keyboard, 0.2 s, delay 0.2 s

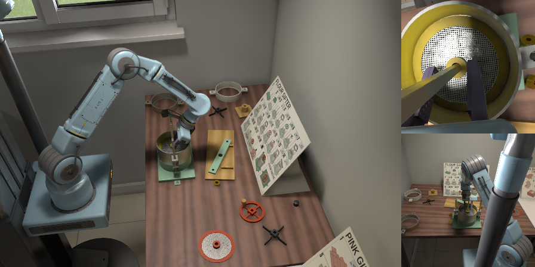R -145 1027 1123, -57 82 -6, -12 -1 99, 35. Camera 1153, -2 67 75, 100 4 0

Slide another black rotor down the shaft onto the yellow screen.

> d2 r52 w5 e3
